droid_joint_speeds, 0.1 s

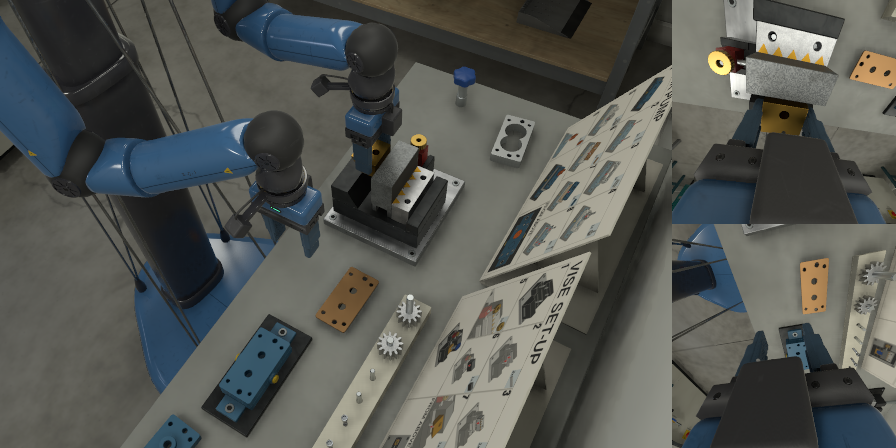R joints -29 6 108 0 -114 -70, 412 -33 171, 0 0 -100, 99 15 0, 52. L joints -5 -5 117 0 -111 13, 394 191 153, 0 0 -100, 14 -99 0, 56. Torso joints 844. Base. Camera 838 -377 973, -40 41 -82, 77 63 -6

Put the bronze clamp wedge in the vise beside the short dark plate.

[0.00, 0.00, 0.00, 0.00, 0.00, 0.00, 0.45, -0.01, 0.01, -0.07, 0.00, 0.06, 0.01, 0.51, 0.000, 0.000, 0.000, 0.00]
